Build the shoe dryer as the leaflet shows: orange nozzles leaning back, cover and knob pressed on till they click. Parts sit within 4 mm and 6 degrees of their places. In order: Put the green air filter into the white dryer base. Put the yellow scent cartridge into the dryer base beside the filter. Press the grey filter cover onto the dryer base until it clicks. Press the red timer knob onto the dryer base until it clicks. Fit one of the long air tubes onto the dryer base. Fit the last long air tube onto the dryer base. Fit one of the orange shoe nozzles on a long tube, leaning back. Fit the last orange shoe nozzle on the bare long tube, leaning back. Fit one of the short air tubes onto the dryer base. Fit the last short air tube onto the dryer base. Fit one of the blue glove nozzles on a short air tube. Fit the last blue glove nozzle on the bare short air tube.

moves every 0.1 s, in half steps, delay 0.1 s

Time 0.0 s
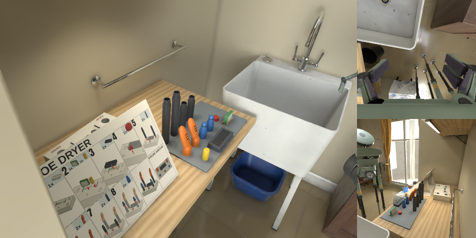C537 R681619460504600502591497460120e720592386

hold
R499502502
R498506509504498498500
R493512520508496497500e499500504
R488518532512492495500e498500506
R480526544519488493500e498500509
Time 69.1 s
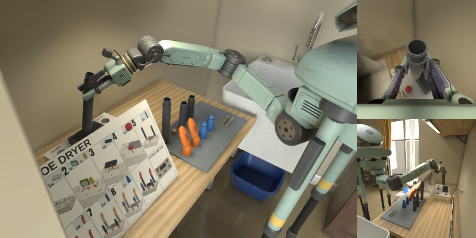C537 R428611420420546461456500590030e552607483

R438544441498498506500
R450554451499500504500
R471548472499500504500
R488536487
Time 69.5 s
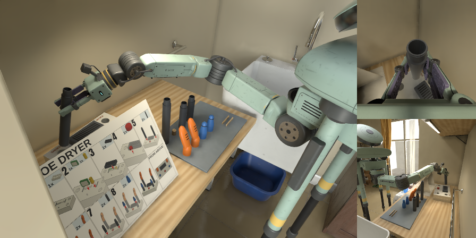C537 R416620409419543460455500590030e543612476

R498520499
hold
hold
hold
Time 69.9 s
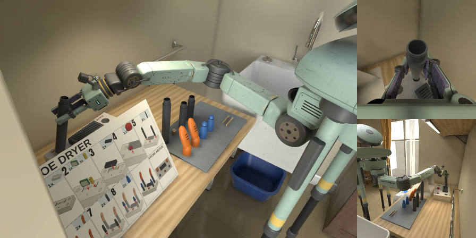C537 R415623408419542460455499589030e543614476

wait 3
R505510504497500503500
R509520505496500507500
R509522505
R505516504
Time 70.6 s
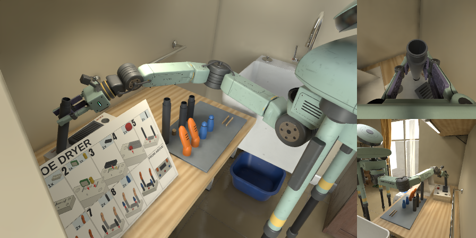C537 R417626409418539459455499589030e545617479

R503510503
R504508501
R500502500502500494500
R495500496505500488500
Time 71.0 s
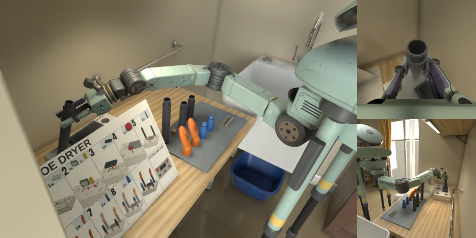C537 R417627410417538459455499590030e545617479

R484498491509500481500
R475498486512500474500
R465502483515500468500
R465504480515500471500
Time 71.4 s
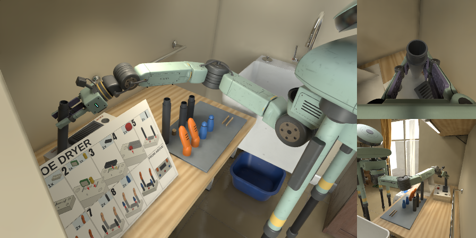C537 R413627408424552462455500589030e537610470

R478502486510500482500
hold
R498498499
hold
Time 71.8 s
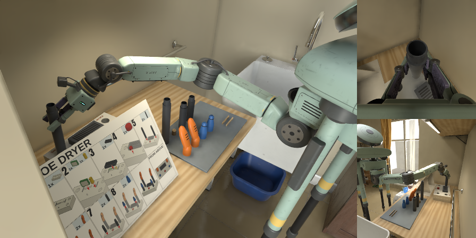C537 R409628405430562465455499589030e532607463

R498502499
R497510497500500497500
R494520495
R494524495500500497500
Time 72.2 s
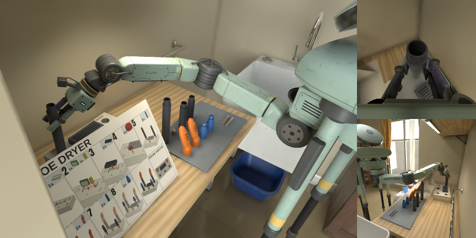C537 R409629405431564465455499589030e532608462

R497518497
R498508499
R498504499499500502517
R498502499
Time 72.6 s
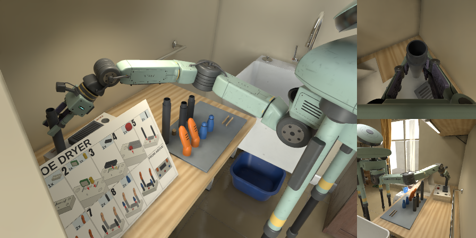C537 R408632405432565466455499589030e531609462

hold
hold
hold
hold
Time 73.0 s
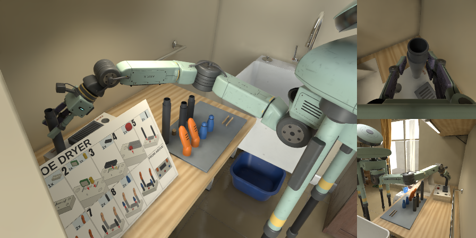C537 R408633405431564466455499589047e531609462

hold
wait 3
R509492505
R522480511500500500503
R546464524
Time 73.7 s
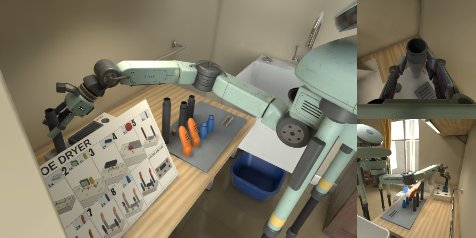C537 R409632405431564466455500589047e533608464

R565456532
R581452544
R591452547
R596456549
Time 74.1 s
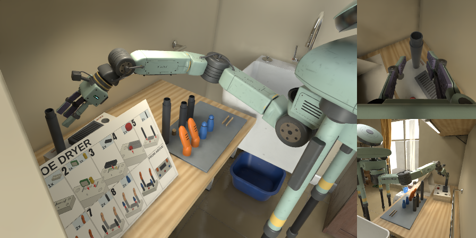C537 R423622413431564466455499589050e545603476

R600460550
R601464551
R601466551e587498552
R601472548500500497500e587504546
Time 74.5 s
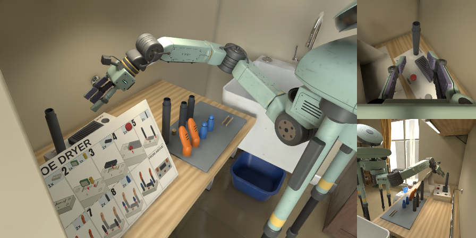C537 R444614423431564466455499589050e564600488

R603476549
R606482549498500499500
R608488549
R607496548
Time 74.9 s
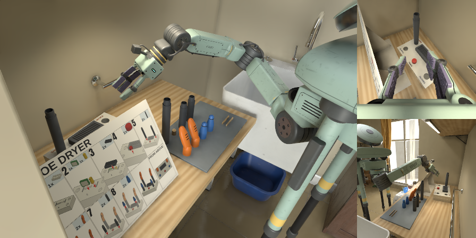C537 R466609433431564466456499590050e584602497

R608502546
R608512543
R605524541
R600540537
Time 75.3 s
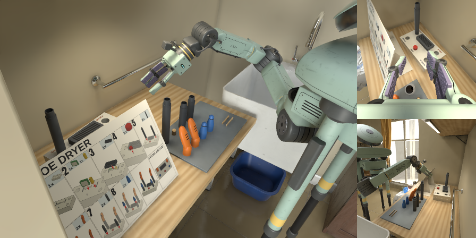C537 R488611442430564466456499590050e607610501

R594554532
R574570519
R549578508
R521566497
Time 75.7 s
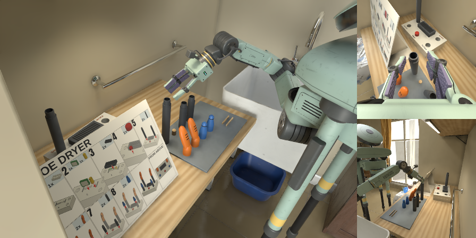C537 R505623448431564466456500590050e625624499

R500540494
R494518495
R497506497
hold
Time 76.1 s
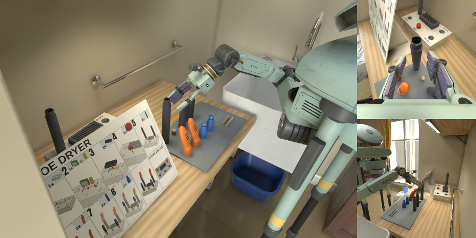C537 R506630447431564466456500590050e625626499

hold
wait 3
R494504498
R487512494
R476522487
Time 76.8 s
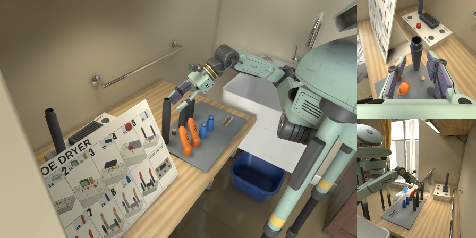C537 R505631446431564466456500590050e624626499

R469530484
R463534481501502498500
R465534483
R472526486
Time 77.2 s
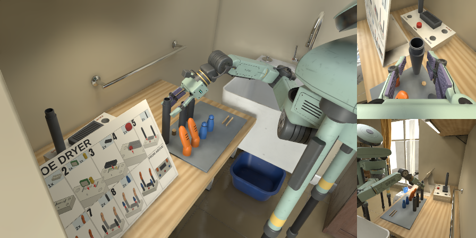C537 R499637443432565467456500590050e617626500

R482516493
R493508496
hold
hold
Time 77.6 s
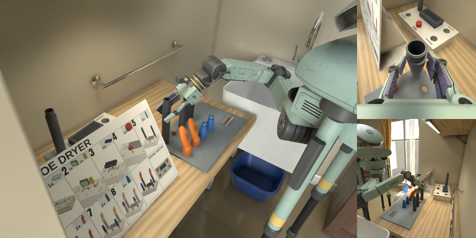C537 R495640442431565467456500590050e615626501

R500500500499500502460
R500500500500500500460
R500500500500500500460
R500498500500500500460
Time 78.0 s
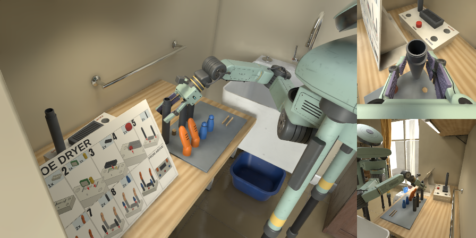C537 R495640442431565467456500590041e615627501

R500500500500500500462
R500500500e497506500
hold
hold
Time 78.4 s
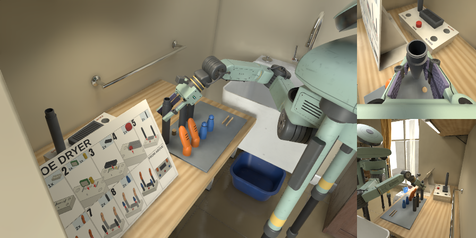C537 R495640442431565467456500590030e614627501

hold
hold
hold
hold
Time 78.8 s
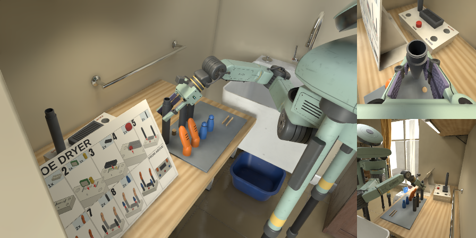C537 R495640442431565467456500590030e614627501

R500488500
R500474500
R494450500499502502500
R483432504497504503500
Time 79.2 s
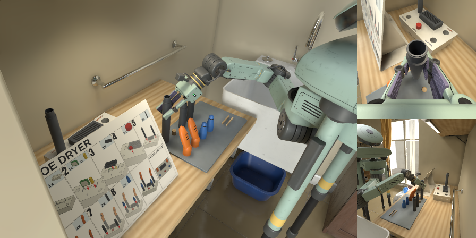C537 R495635442431564467457500590030e613624501

R457426510496510507500
R430432516494518513500
R409448519494522516500
R401464523496522517500
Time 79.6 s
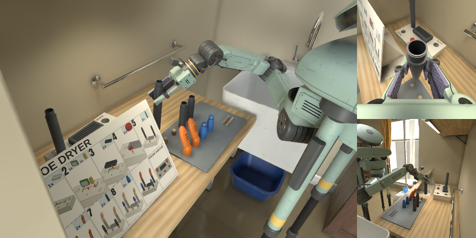C537 R482621444424558472466500594030e604616501

R394480525496522517500
R393492526496522517500
R393502526497520516500
R395510526498518514500
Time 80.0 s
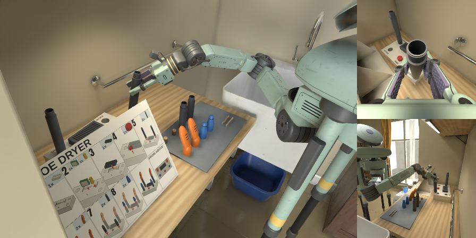C537 R460619450415549482480500598030e590615500

R407518522499514510500
R420520518501510508500
R443518514500508506500
R465516510
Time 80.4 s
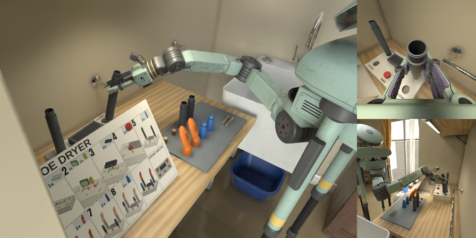C537 R444622453411544489488500599030e578618497

R485510505500502503500
hold
hold
hold
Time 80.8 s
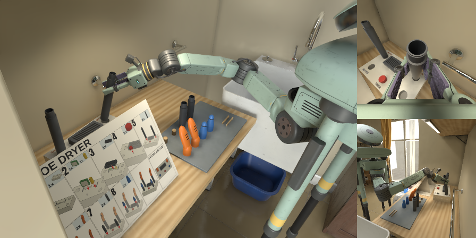C537 R442623454410543490488500599030e576619497

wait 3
R506510500499500504500
R511518499499500507500
R510520501
R506514500
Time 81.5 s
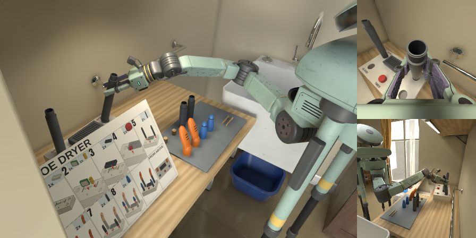C537 R443626454409540490488500599030e578623498

R503510500
R503506500
R502502501500498494500
R496500499501498487500
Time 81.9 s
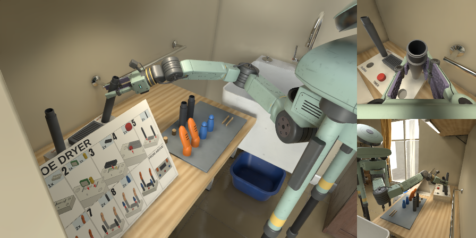C537 R443627454409539490488499599030e579624498

R484498497503500479500
R473498495504502471500
R461500496505500467500
R460502494503500469500
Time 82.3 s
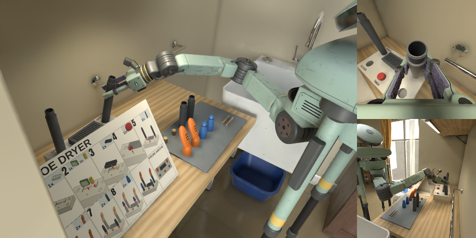C537 R439627454415552490488500599030e570614494

R473502495503500479500
hold
hold
R500498500
